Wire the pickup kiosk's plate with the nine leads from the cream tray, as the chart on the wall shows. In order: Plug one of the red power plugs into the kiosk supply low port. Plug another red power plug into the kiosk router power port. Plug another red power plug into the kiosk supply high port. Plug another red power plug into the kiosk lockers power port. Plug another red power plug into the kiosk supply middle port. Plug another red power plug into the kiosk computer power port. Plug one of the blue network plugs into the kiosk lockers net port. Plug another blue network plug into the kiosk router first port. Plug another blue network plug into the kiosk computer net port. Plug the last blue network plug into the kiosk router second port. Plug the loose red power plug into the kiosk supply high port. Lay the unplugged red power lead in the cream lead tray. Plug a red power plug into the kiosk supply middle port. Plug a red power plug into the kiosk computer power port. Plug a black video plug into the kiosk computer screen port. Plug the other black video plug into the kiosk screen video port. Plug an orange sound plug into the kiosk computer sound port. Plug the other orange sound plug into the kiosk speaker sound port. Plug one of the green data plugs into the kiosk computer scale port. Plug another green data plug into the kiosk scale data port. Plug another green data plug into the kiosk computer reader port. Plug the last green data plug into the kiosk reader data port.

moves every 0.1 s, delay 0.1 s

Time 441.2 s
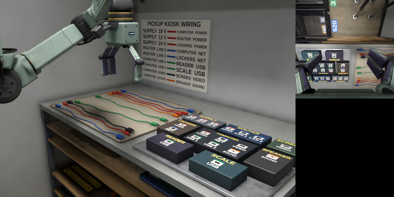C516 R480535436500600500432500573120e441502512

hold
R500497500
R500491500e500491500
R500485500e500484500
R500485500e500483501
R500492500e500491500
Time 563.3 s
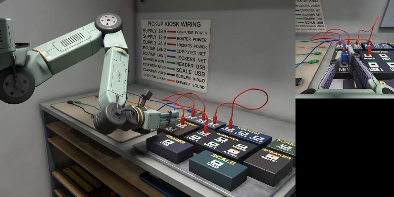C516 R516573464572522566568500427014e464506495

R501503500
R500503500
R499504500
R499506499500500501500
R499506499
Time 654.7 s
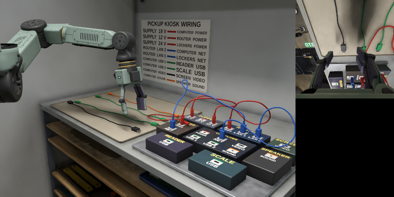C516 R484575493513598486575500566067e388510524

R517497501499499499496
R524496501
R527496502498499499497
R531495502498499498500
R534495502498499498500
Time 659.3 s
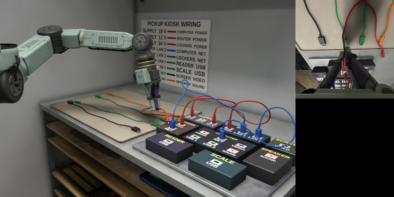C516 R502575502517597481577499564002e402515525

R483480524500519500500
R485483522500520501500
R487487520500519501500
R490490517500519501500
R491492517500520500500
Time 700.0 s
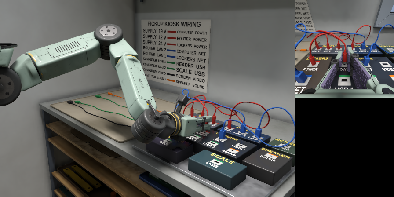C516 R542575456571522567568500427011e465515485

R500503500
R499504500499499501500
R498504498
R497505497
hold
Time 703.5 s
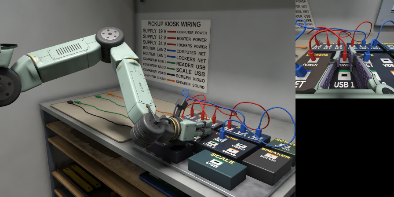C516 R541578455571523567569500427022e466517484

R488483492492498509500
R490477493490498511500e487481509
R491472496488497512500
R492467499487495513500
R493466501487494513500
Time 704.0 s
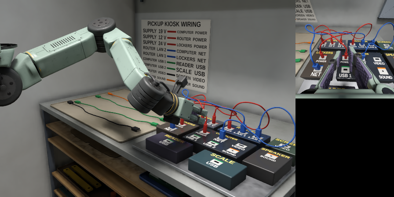C516 R535566451561548563572500430022e460509489

R493465503487493512500
R491462505488491511500
R489459507488489509500
R488460509489487508500
R487461510489486508500
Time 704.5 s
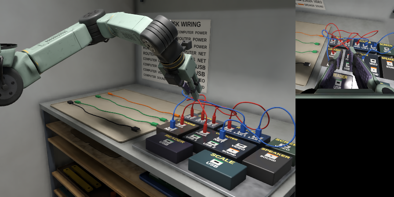C516 R530546453540572557582499443022e453502492

R486465511489486507500
R483472515489485506500
R480481518489485505500
R476491521489485504500
R472497524489484504500
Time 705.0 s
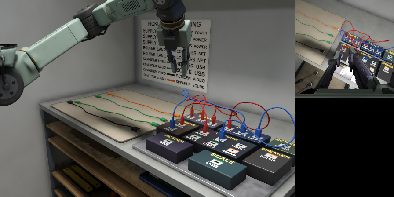C516 R521531461518587547594499466022e449497494

R471501525490484503500
R470502526489484503500e474502523
R470503526489484502500e471502523
R471503525489484502500e469503522
R470503526489484501500e463498520
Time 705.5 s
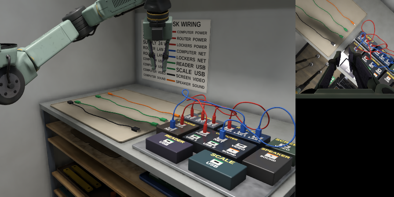C516 R505531474503595531600499494022e436499506

R471503525489484500505e460497519
R473507523489483499500
R477514520489484499515
R482524516489485499500
R487532512489484498519
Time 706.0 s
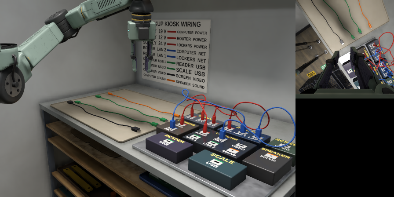C516 R491536486498599511597499524035e416502516

R490540508489484497500e469516514
R492544506490485496521e468515512
R492546506491484495500
R493546506491485495510
R494541506492487496500
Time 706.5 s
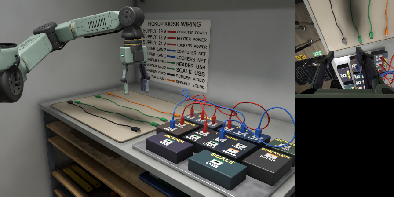C516 R486558490505600493586500551063e401513524

R494538506494488496500
R495531505496490497500
R496525504498493498500
R498513502499496499500
R499505500
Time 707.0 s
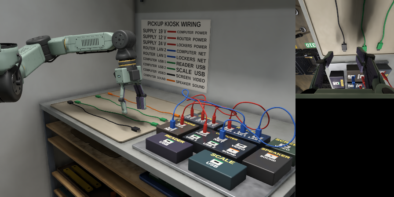C516 R483575492512598486576500565066e390524527

hold
hold
R500506500500500500489e500507501
R500513500500500500473
R501519499
R502520498500500500470
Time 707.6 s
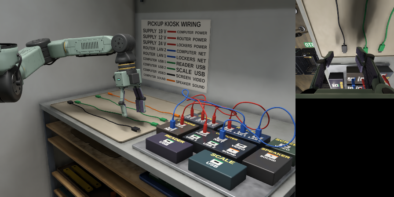C516 R483578492512598486575500566061e390528528

R501518498
R501515499
R500512500
R500509500
R500507500
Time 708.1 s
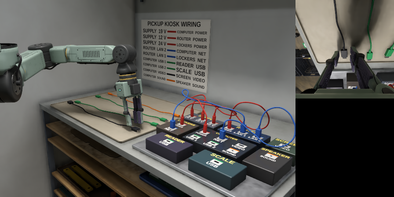C516 R484587491512598486575500566031e390531528

R500507500
R500507500
R500505500
R500503500
hold
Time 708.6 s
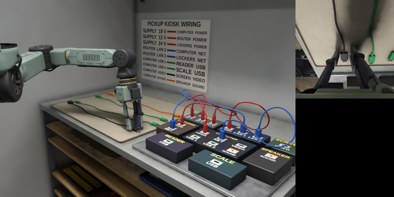C516 R484591491512598486575500566031e390533528

R500501500500500500483
hold
hold
hold
hold
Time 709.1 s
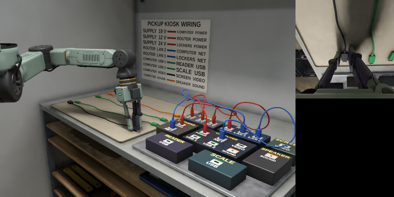C516 R484591491513598486575500566021e390533528

hold
hold
R500501500500500500490
hold
hold
hold
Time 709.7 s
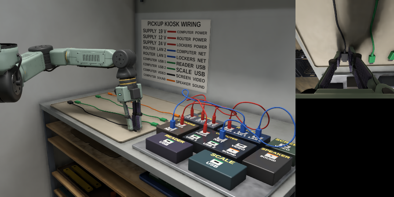C516 R484591492513598486575500566020e390533528

hold
R499493501500502501500
R499484501501504501500
R499474501503506502500
R498470501504508503500
R499466501506511504500
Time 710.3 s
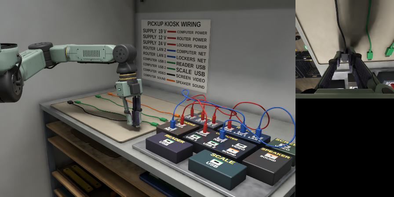C516 R483585492510599487579500562020e391529528

R500464501507512505500e517475495
R501460499509514505500e520472493
R502459497510515505500e521471491
R505457495511514505500
R507455493511514505500
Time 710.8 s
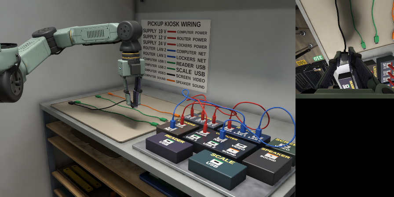C516 R483565492501600500591499542020e399515525

R509454490511514504500
R513453487511514503500
R517459481510513502500
R522468476510511502500
R527478471509510501500
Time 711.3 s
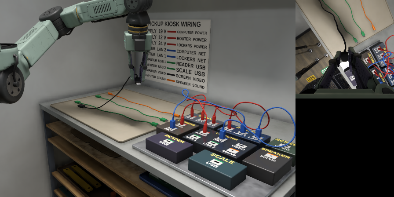C516 R489541486496598520598500518020e413497515

R531485466508509500500e541486473
R534491462507508500500e543491471
R536494460507508500500e544492467
R536496461507508499500e541494465
R536495460507508499500
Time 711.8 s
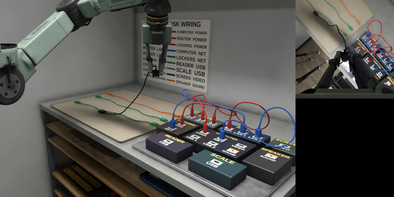C516 R506533468498594534600501502020e435490500

R535496461506508499500
R535496461507508498500
R535497464508509498500
R532499469508510497500
R529503476509511497500
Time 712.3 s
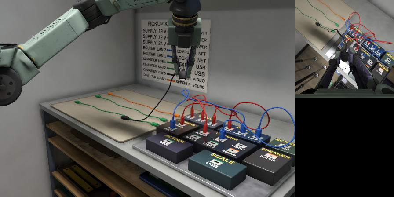C516 R525531447505589546599501487020e455488478

R527506482510512497500
R525508487511514496500
R523510491512515495500
R521513493512515495500e509511495
R521517493512514494500e511517499
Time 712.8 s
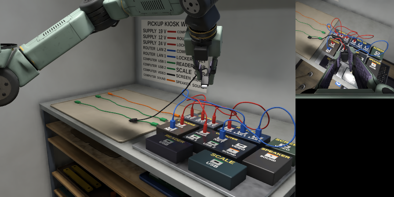C516 R539533438522578559594500465020e462490466

R520523492512513493500e511516499
R518526492512512492500
R517528493512512492500
R517530493512512492500
R517532493512512491500
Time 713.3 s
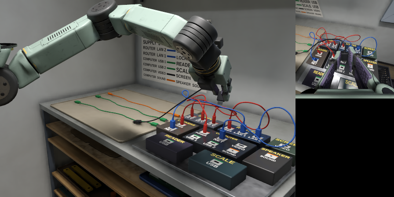C516 R549545434545559567583500445020e467497464

R516532493511512490500
R516529494510510490500
R515528496510509491500
R514525498509507491500
R512522500508504492500
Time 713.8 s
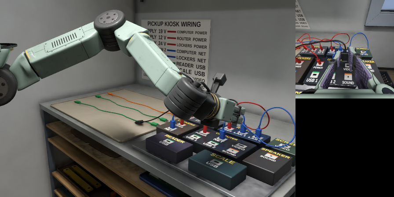C516 R558561430566536566571500430020e472505460

R510517501506502494500
R508513502504501495500
R505506501502500497500
hold
R500500500
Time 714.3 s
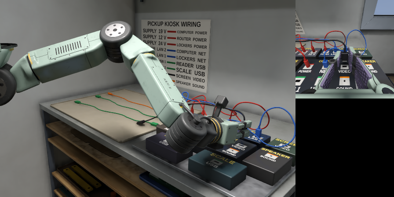C516 R563569431571522567568500427020e476512457

hold
R500502500
R499508500
R499514500
R500514500
